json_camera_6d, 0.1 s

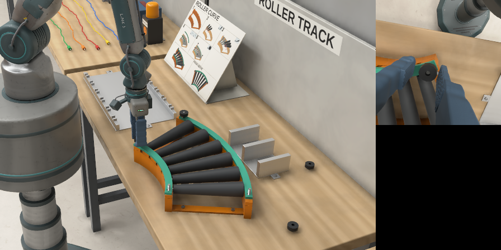R -157 33 1655, -3 85 52, -29 -51 81, 41. Base. Camera 1838, 3 -85 -52
{"arm": {"position": [-0.157, 0.033, 1.655], "rotation": [-0.956, 0.131, -0.263, -0.293, -0.509, 0.810], "gripper": 0.041}, "base": [0.000, 0.000, 0.000]}

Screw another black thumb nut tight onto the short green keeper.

{"arm": {"position": [-0.165, 0.036, 1.651], "rotation": [-0.684, 0.365, -0.631, -0.728, -0.376, 0.573], "gripper": 0.041}, "base": [0.000, 0.000, 0.000]}
